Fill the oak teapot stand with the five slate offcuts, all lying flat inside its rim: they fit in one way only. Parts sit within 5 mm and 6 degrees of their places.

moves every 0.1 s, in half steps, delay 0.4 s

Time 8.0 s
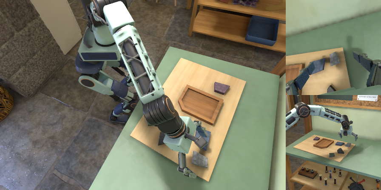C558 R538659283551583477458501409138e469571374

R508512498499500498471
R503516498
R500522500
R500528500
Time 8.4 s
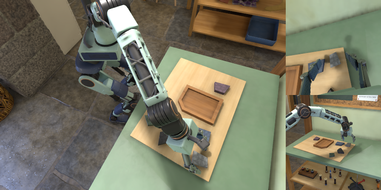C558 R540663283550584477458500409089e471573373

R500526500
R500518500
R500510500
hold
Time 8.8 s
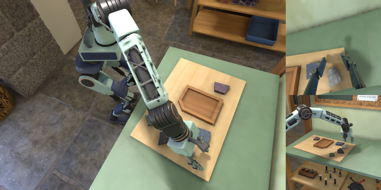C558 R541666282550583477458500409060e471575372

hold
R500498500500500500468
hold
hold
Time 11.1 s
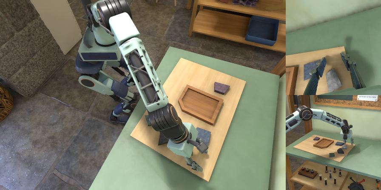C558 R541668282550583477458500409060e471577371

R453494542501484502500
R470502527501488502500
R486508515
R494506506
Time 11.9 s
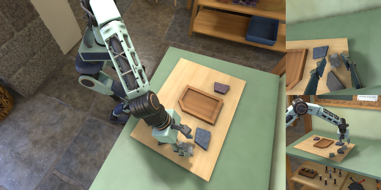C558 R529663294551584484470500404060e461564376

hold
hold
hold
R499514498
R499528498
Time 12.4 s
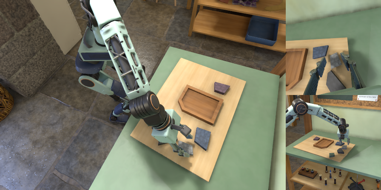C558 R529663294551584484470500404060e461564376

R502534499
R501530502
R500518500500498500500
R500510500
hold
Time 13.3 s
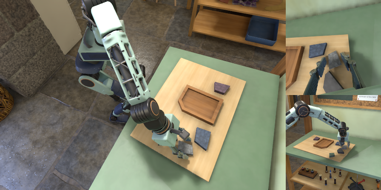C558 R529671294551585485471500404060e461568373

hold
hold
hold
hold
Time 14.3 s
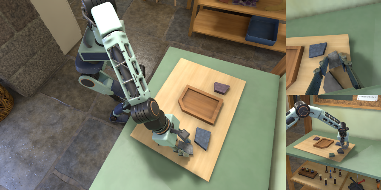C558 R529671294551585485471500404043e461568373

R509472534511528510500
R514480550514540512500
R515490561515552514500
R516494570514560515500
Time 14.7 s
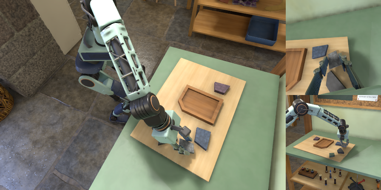C558 R529664295551585484469501405042e461564376

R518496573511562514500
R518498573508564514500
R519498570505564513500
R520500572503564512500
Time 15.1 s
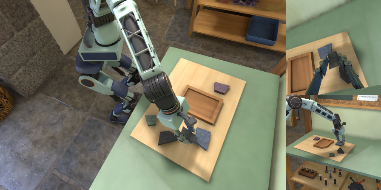C558 R531660303541589481447506415042e471556389

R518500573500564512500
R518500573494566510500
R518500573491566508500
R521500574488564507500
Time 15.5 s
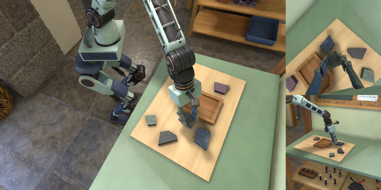C558 R535659320518594473411504455042e486552408

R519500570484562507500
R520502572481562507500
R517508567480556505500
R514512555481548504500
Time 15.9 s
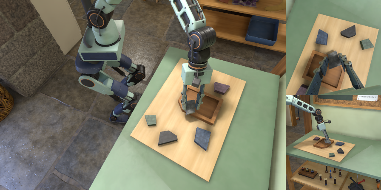C558 R539659337497594466400497502042e500555427

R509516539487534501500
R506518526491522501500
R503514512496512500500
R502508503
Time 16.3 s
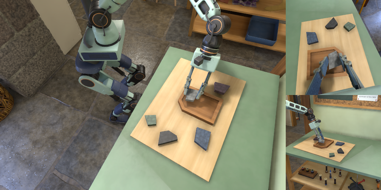C558 R543660352476588460411496546042e511566446

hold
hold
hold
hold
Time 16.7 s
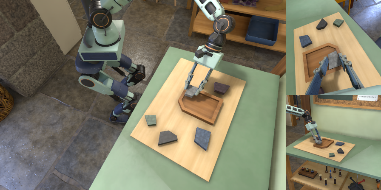C558 R544663358467585459422500562042e516574451

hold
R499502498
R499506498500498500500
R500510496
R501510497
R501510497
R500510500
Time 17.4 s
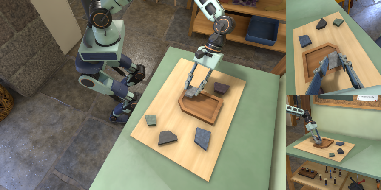C558 R544664358467585459422500562042e516574451

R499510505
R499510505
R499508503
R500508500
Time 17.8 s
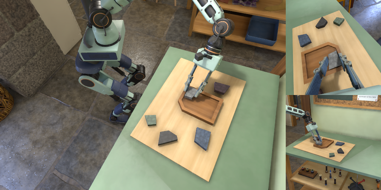C558 R544666357467585459421499562042e516575450

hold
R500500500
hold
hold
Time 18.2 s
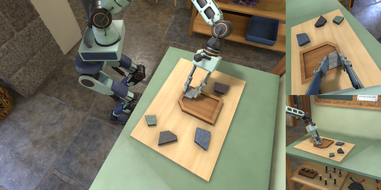C558 R544668358467585459421500562042e517576451

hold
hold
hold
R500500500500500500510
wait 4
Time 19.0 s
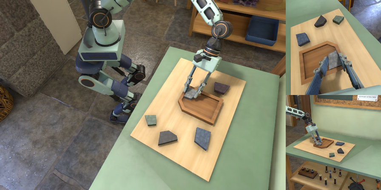C558 R544669358467585459421500562042e517576451

hold
R500482500
R497464499500500500509
R489462493502504492500
R476470484503508482500
R457476470506516471500
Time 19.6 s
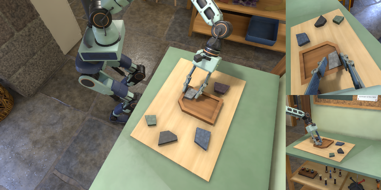C558 R544669358467585459421500562053e517576451

R440484461510524459500
R423492448516532449500
R412496443520536444500
R412500443523536445500
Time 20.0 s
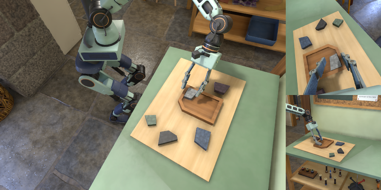C558 R542662357470587460422502563061e513569450

R410500442527538444500
R413500444532536448500
R417500447532534453500
R423506448532532456500
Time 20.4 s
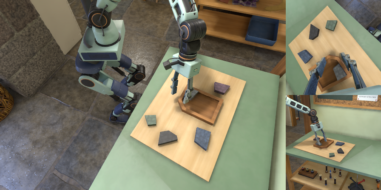C558 R528659347494596472440519578062e498552436

R434510455530528461500
R448516463525520471500
R462518476517514481500
R482514490508508490500
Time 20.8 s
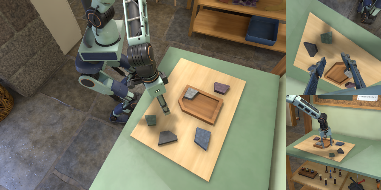C558 R507659334531595492476516596062e479545412

R493508497503502498500
R500504500
hold
hold
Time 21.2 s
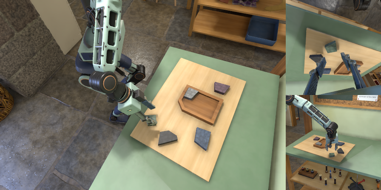C558 R497662326550587501493503600062e471551395

hold
hold
R500514500e509508495
R500528500e512514488
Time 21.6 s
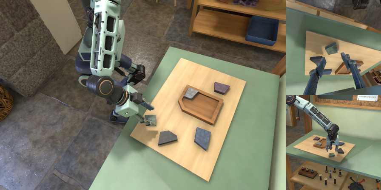C558 R495663325552585503495500600062e471552393

R501534502
R500530500
R500520500
R500512500
hold
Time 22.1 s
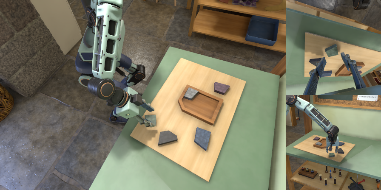C558 R495667325552586503495500600062e473554392

hold
R500500500500500500470
hold
hold
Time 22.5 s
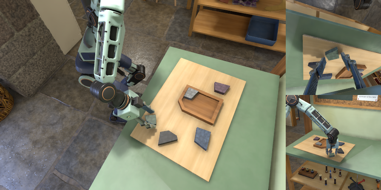C558 R495671326552585503495500600062e473556390

hold
hold
hold
hold
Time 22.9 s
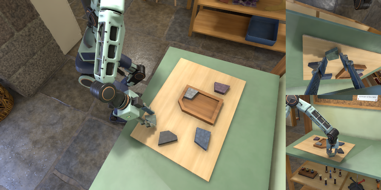C558 R495671325552585503495500600046e473556390

hold
R500472500
R503448501
R515442505500504500500
R534456510500508500500
R563468516501514502500
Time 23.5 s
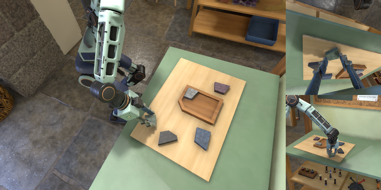C558 R495671325552585503495500600046e473556390

R588480522501518502500
R608492529499522503500
R622496532498526501500
R630498534500528500500
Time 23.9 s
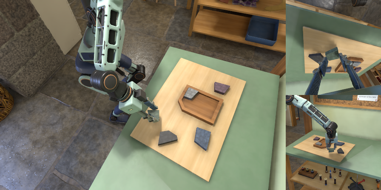C558 R499661326552586501498500600046e472550397

R627498534500528500500e547506556
R628498535499528498500
R625500535499528498500
R616504531498526497500
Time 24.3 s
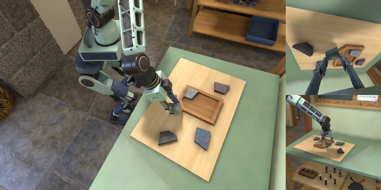C558 R525658333549587492517500599046e479547409

R597508526498520497500
R570512519500514496500
R544514511501510497500
R521512504
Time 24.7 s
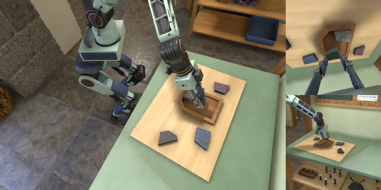C558 R552658341547586482537500593046e490549420

R505506501
hold
hold
hold
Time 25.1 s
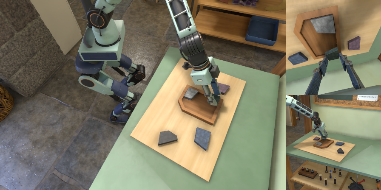C558 R566661345546586477546499589046e498554426

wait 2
R500504500500502500500
R497508499
R496510500
R496510500
R497508499
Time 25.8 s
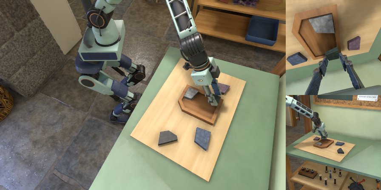C558 R566662345546586477547499589046e498555426

R499508498
R500508500
R500510500
R500510500
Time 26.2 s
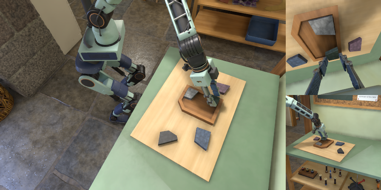C558 R565664345546586476547499588046e499555426

R503508501
R505508501
R504508502
R501508502
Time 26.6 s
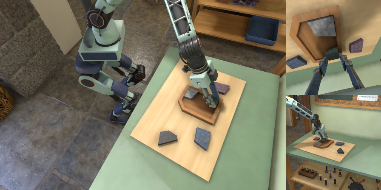C558 R565666344546586476547499588046e499556425

R500506500
R499506498
R500500500
hold
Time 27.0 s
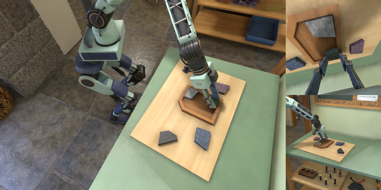C558 R566668345546586476547499588046e500557424

hold
hold
hold
hold
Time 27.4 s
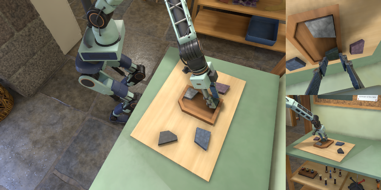C558 R566668345546586476547499588046e500557424

R500500500500500500510
hold
hold
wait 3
R499482498
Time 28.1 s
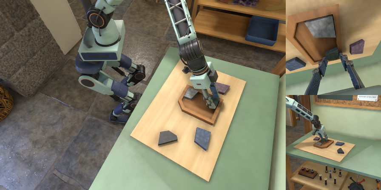C558 R566668345546586476547499588049e500557424

R501466502501500502511
R510460513503500505500
R522468524505498513500
R535478544512496523500
R546486558517498532500
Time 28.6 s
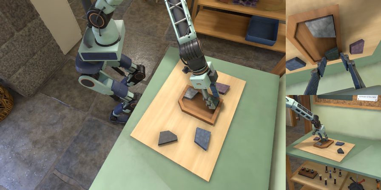C558 R566667345546586476547499588056e500556424

R553500566517498536500
R551512565517496536500
R537524550514498527500
R523526531510498517500
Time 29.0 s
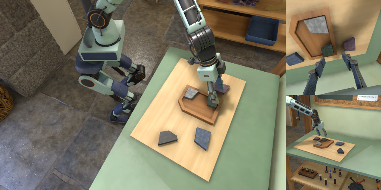C558 R570660350538591481546499589067e503558431

R512518516
R506510506
hold
R502502499500500500500
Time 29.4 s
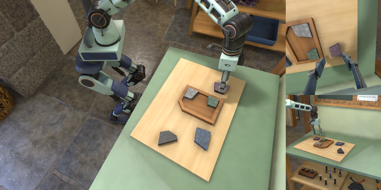C558 R580661362516598492544500590067e514572433

hold
R500500500
hold
hold
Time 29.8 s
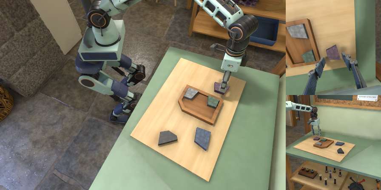C558 R582664365511599495544500590067e516576431

hold
R500512500
R499526498
R499534498
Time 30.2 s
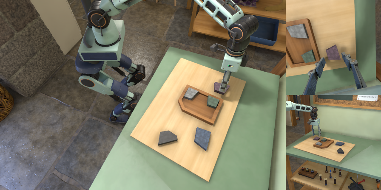C558 R582664365510599495544500590067e516576431

R499530498
R500520500
R500510500
hold
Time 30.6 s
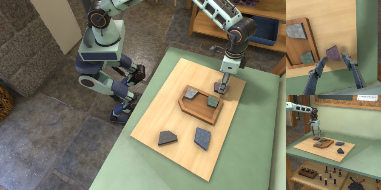C558 R582667365510599495544500590067e516577431

hold
R500500500500500500469
hold
hold
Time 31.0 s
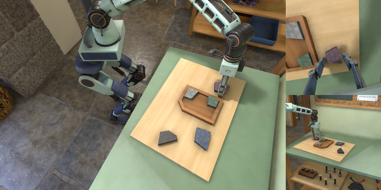C558 R582672365510599495544500590067e517579431

hold
hold
hold
R500472500
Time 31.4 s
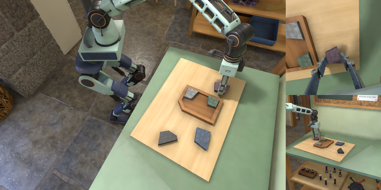C558 R582672365510599495544500590054e517579431

R498446501500498500500
R497438499500490500500
R493450497499482503500
R490464492498468504500
